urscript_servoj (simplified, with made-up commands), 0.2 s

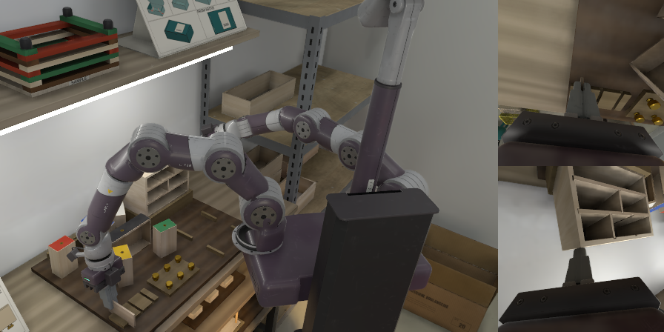R joints -33 67 8 45 -94 -37 74, 584 311 235, 24 87 -43, -96 27 0, 0. L joints 81 39 32 85 -11 33 152, 93 561 53, -13 -12 -98, 68 -73 0, 4. Torso joints 761. Base. Camera -866 490 1042, 83 -23 -51, -22 -97 8
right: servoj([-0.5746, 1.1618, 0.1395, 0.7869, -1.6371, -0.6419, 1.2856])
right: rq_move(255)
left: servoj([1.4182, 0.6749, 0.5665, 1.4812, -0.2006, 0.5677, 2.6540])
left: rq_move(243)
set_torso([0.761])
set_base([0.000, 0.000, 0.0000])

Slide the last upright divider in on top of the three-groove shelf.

right: servoj([-0.5761, 1.1755, 0.1324, 0.7846, -1.6580, -0.6381, 1.3048])
right: rq_move(254)
left: servoj([1.4162, 0.6738, 0.5659, 1.4811, -0.2029, 0.5689, 2.6574])
left: rq_move(255)
set_base([0.000, 0.000, 0.0006])
